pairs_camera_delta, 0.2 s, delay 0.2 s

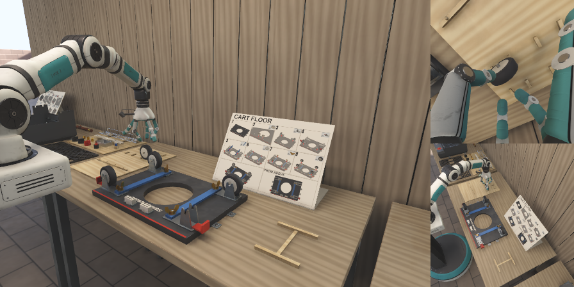R -343 -30 1324, 0 96 27, 60 -21 77, 43, tips 0 -30 146, 112 -36 130, 17 24 147, -17 24 147, -113 -37 129. Base. Camera 464, 1 -96 -28

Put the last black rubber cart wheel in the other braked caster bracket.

position x=+0 y=+5 z=+2 rotation rx=+0.4 ry=-0.1 rz=+0.1 grip=+1 thumb thumb_x=+0 thumb_y=+1 thumb_z=+0 index index_x=+2 index_y=-1 index_z=-2 middle middle_x=+0 middle_y=+0 middle_z=+0 ring ring_x=+0 ring_y=+0 ring_z=+0 little little_x=+0 little_y=-1 little_z=+0 | base forward=+0 left=+0 turn_left=+0.0
